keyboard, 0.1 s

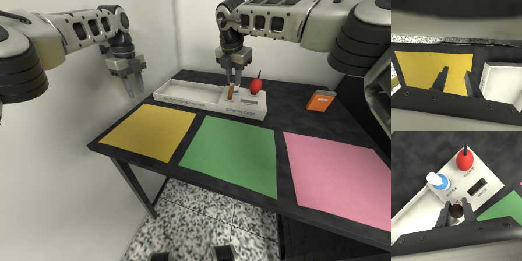R 146 206 513, 27 93 23, 65 0 -76, 25. L -224 233 478, 0 100 0, 50 0 87, 40. Base. Head -5 42. Camera 1122, 0 67 74, 100 0 0

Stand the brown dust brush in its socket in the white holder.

R> f2 x17
